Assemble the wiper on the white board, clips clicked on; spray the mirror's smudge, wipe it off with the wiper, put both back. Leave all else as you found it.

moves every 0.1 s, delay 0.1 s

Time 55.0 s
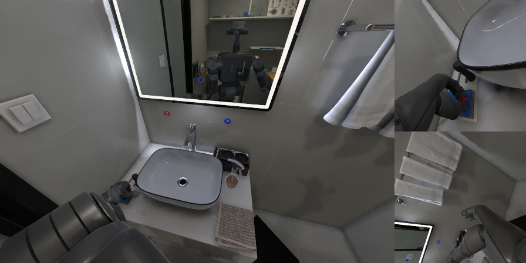C537 R630579255450491586578538550096t515488623i521606624m504606625r487607622l472604602e583625169 L405674340492599510528512405011t515466624i524440625m506440625r490458556l478458551e462639254 E535536

Lt500501500i500499500m500499500
Lt500501500i500498500m500498500
Lt500501500i500498500m500498500
Li500498500m500498500
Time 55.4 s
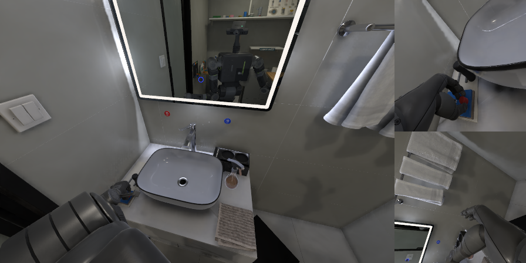C537 R630579255450491586578538550096t515488623i521606624m504606625r487607622l472604602e583625169 L405674340492599510528512405015t515468624i524438626m506438625r490458556l478458551e462639254 E535536

Lt500501500
hold
L500497501t500505500i500496500m500496500r500500503l500501501
L500491501r500501504l501502505e494500496
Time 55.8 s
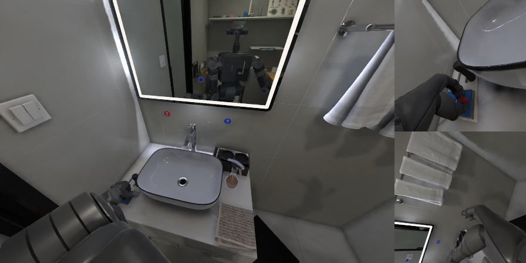C537 R630579255450491586578538550096t515488623i521606624m504606625r487607622l472604602e583625169 L405673340492599510528512405019t515470624i524436626m506436625r490458557l478459551e462639254 E535536

L500488501t500504500r500500505l500501504e490499494
L500489501r500501504l500501503e490499494
L498492507m501500500r500500503l500500502e484500498
L495496519e473500503
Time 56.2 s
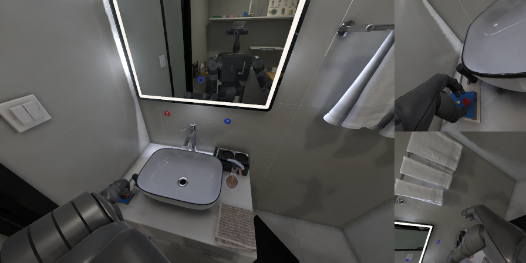C537 R630579255450491586578538550096t515488623i521606624m504606625r487607622l472604602e583625169 L405670341492599510528512405025t515473624i524433626m506433625r490459562l478460556e459639252 E535536

L494500521r500500502l501500502e472499504
L497503512e481498499
L500506503r500500502l500500502e490498494
L501509499r500501501e494499492
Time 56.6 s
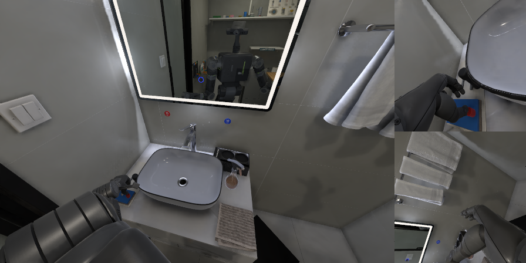C537 R630579255450491586578538550096t515488623i521606624m504606625r487607622l472604602e584625169 L403670346492599510528512405025t515473624i524433626m507433625r490459565l479461558e449638252 E535536

L501511498r500501501e494498491
L502515498e495498491
L501517499t500503501l501501501e497498493
Lt501505501
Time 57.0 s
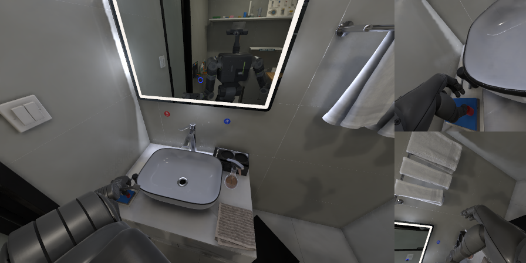C537 R630580255450490586578538550096t515488623i521606624m504606625r487607622l472604602e583625171 L403671347491599510528512405022t514470623i524433626m507433625r490460566l478461559e445638251 E535536

L499513501t501506502
L499507502t501507502e495499495
L499501502e489497492
L499495501t501506502e488496492
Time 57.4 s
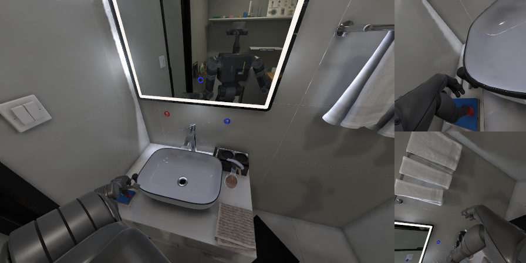C537 R630579256450491586578538550096t515488623i521606624m504606625r487607622l472604602e583625170 L403671347492599509528511405025t514473624i524433626m507433625r490460566l479461560e442637249 E535536

L500493501t502506502
L500494500t501501501
L501497500t500497499
hold
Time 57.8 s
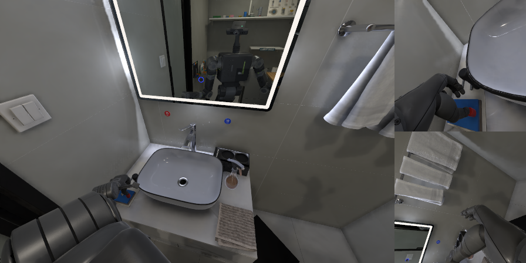C537 R630579255450491586578538550096t515488623i521606624m504606625r487607622l472604602e584625169 L403669346492599509528511405028t516476625i524433626m507433625r490460566l479461560e441636248 E535536

hold
L498495506497496498500t499504500i500495500m500495500
L496489512493492496500t499510500i500490500m500490500
L497481522488487495500
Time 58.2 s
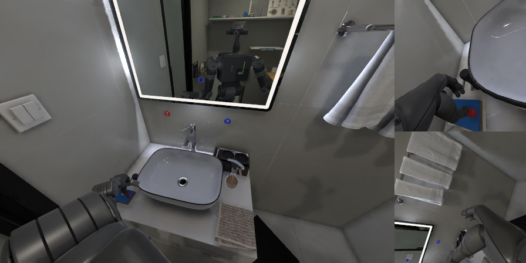C537 R630579255450491586578538550096t515488623i521606624m504606625r487607622l472604602e584625170 L402667348494600505534506406035t515478625i524428626m507428625r490460566l479461560e440637253 E535536

L499476530484483493500
L504474532483482493500
L508476528484485493500
L508483521487489495500
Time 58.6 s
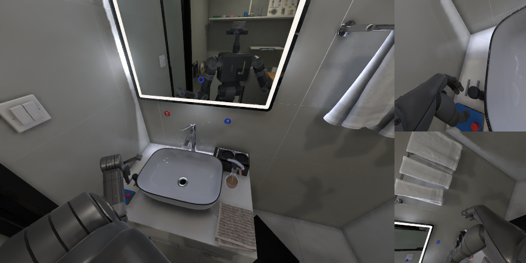C537 R630579255450491586578538550096t515488623i521606624m504606625r487607622l472604602e584625169 L404658358504599485552485416046t514484624i524423626m507423625r490460566l479461560e438637274 E535536

L506490514491492496500
L504497508495496498500
L503501504
hold
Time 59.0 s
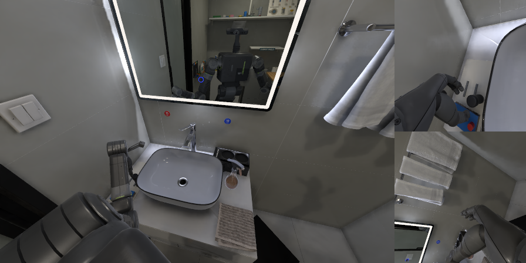C537 R630579255450491586578538550096t515488623i521606624m504606625r487607622l472604602e583625169 L406655363511596474559473424046t514484624i524423626m507423625r490460566l479461560e437633289 E535536

L501501500500500500500
hold
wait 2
L507502499
L512505498
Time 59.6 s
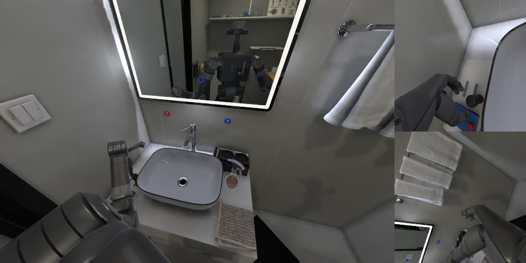C537 R630579255450491586578538550096t515488623i521606624m504606625r487607622l472604602e583625169 L406655363511596474559473424046t514484624i524423626m507423625r490460566l479461560e438633289 E535536

L511510498
L506515499
L502517500
L501515501t501496500i500503500m500503500
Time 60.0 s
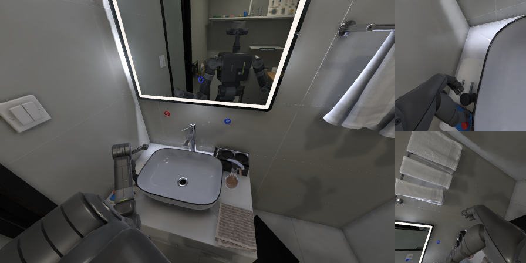C537 R630579255450491586578538550096t515488623i521606624m504606625r487607622l472604602e583625169 L409660362511596474559473424046t514484624i524423626m507423625r490460566l479461560e440635286 E535536

L501510501t501494500i500505500m500505500
L500504501i500506500m500505500
L500501501t500495500i500506500m500505500
Lt500496500i500506500m500505500
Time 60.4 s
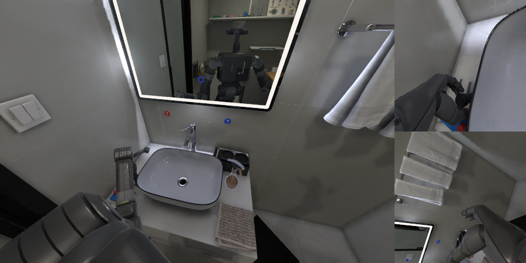C537 R630579255450491586578538550096t515488623i521606624m504606625r487607622l472604602e583625169 L410664362511596474559473424036t515479624i524429626m507428625r490460566l479461560e440635285 E535536

Lt500496500i500506500m500505500
Lt500499500i500501500m500505500
Lt500501500m500505500
Lt500494499i499504499m500502499l500500499
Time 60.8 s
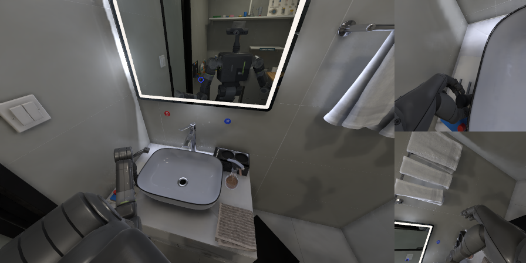C537 R630579255450491586578538550096t515488623i521606624m504606625r487607622l472604602e583625169 L410664362511596474559473424030t515477625i524432626m507433626r490460566l479461560e440635285 E535536

Lt501485497i499508498m499504498r500500498l500500498
Lt501483496i499508498m499505497r500500497l501500497
Li499508498
Lt501485497i499509498m500507498r500500497l501499497
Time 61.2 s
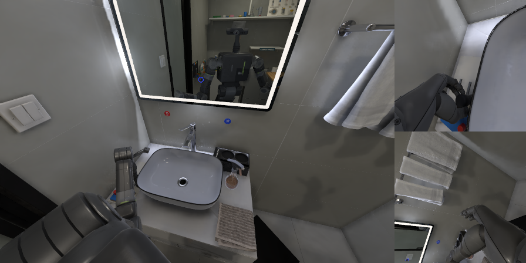C537 R630579255450491586578538550096t515488623i521606624m504606625r487607622l472604602e583625169 L410664362511596474559473424027t515475624i524434625m506433625r490460563l479461557e440635285 E535536

L501498500i499510498m500507498r500500497
L501491500t501484496l500500498
L500483500i498510497r500500497l500500498
L497478498500497500500t502483495m500508497l500500498
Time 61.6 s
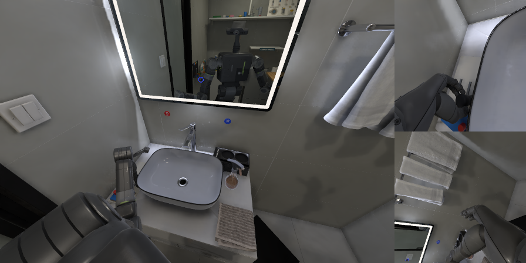C537 R630579255450491586578538550096t515488623i521606624m504606625r487607622l472604602e583625169 L410661362511596474559473424026t515475624i524434626m506434625r491460560l479461555e440635286 E535536

L494479494499494500500r499499497l500499498
L488484486499488500500l500499498
L481490478500482500500t502482496i499511497
L476494471500476500500r500499499l500499499
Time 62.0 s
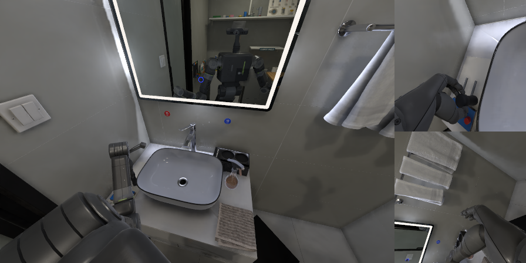C537 R630579255450491586578538550096t515488623i521606624m504606625r487607622l472604602e583625169 L406654357514596476568473432026t515475624i524434626m506434625r490459557l479460552e439634286 E535536

L474495469500474500500t502482495i498511497
L478497473499478500500t503480494i498512496m500509496r500499499l500499499
L483498480499484500500r500499499
L490499489499491501500r500498499
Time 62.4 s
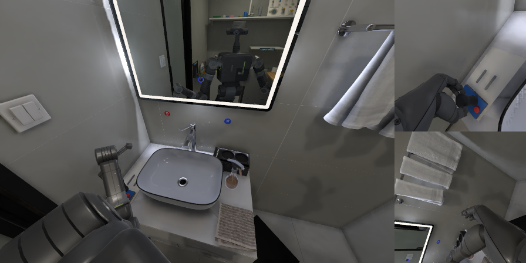C537 R630579255450491586578538550096t515488623i521606624m504606625r487607622l472604602e584625169 L396652346522596482586472458026t515475624i524434626m507434625r490458556l478458551e440635284 E535536

L496500495500496501500
hold
hold
L501499501499500500500
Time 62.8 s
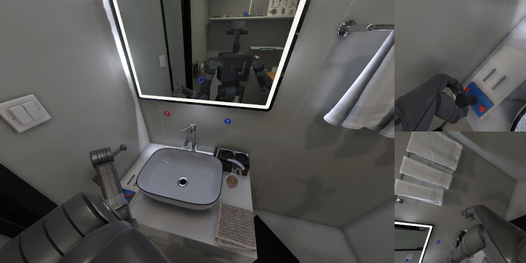C537 R630579255450491586578538550096t515488623i521606624m504606625r487607622l472604602e584625169 L394652343522596484589473464026t515475624i525434625m507434625r490457556l478458551e440635283 E535536

hold
hold
hold
L501501500502500503500
